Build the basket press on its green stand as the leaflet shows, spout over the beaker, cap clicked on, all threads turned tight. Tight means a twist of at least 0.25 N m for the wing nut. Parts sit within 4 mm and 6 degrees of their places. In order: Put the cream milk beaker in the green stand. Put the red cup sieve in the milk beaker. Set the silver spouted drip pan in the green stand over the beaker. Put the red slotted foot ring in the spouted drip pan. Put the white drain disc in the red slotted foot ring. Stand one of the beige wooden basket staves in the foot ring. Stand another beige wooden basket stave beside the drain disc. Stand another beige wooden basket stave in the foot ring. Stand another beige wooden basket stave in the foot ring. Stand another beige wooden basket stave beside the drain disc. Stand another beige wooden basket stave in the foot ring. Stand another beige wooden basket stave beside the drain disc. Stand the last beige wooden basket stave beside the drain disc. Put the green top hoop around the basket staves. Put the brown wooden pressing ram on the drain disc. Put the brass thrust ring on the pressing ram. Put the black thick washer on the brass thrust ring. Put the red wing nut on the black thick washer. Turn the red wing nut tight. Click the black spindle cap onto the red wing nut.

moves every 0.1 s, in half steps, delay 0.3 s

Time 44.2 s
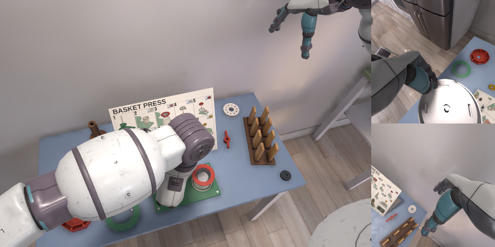C556 R587623410500600500452500588119t521486652i530630654m506630655e687639364 L495678313489590542511460591000t522453653i529436654m506434654e420603251

L499580498e495544514
L499582498e495544514
L500580497e497542515
Re500498500 L502578499e499542516
L502584499e499546516
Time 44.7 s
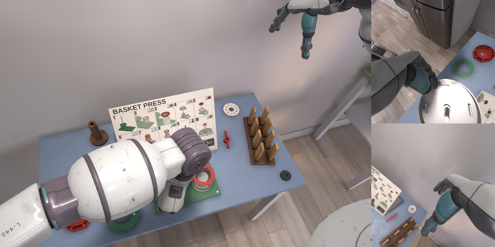C556 R587623411500600500452500588119t521486652i530630654m506630655e687639364 L495696313489590541511460591000t522453653i529436654m506434654e420612255

L500578500
L499570498
L500558497
L500542497i500515494m500508496
L502526499
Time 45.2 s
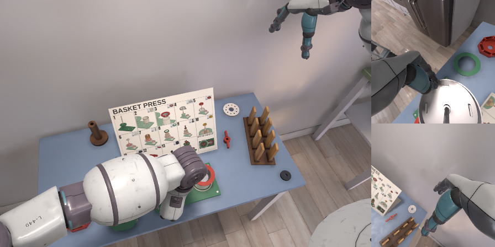C556 R587623411500600500452500588119t521486652i530630654m506630655e687639364 L495717313489590541511460591000t522453653i529436654m506434654e420624260

L502510499
hold
hold
L500500500500500500500t502485495i499507497m500504498
Lt500499500i499500500m500501500
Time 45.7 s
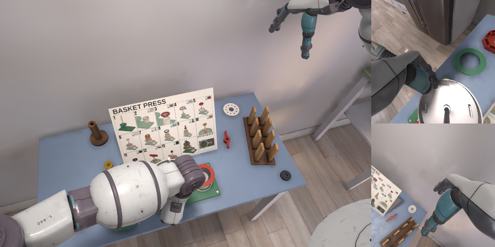C556 R587623410500600500452500588119t521486652i530630654m506630655e687639364 L495726312489590542511459591000t522453653i530436654m506434654e420628261

Lt500501500i500499500m500499500
hold
L500502500t500500499i501499500m500498500
Lt500500499i500499500m500498500
Lt500504499i500494499m500494500
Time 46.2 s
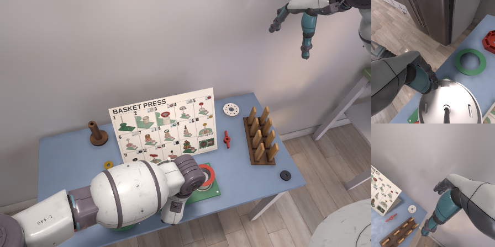C556 R587623410500600500452500588119t521486652i530630654m506630655e687639364 L495726312489590541511460591001t522456654i530435655m506434654e420628261

Lt500508500i500485501m500491500
Lt499511500i500484499m500489500
Li500489500m500491500
Lt500503501i499496500
hold
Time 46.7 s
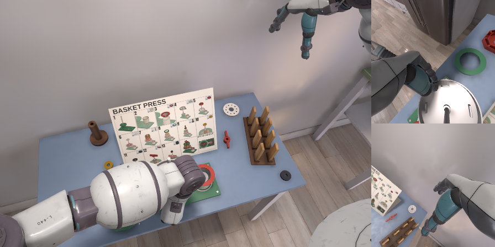C556 R587623410500600500452500588119t521486652i530630654m506630655e687639364 L495726312489590542511459591016t522461653i530425655m506426654e420628261

Lt500499500
Li500501500
L500486500
L500462500e501474494
L497450500e499468488
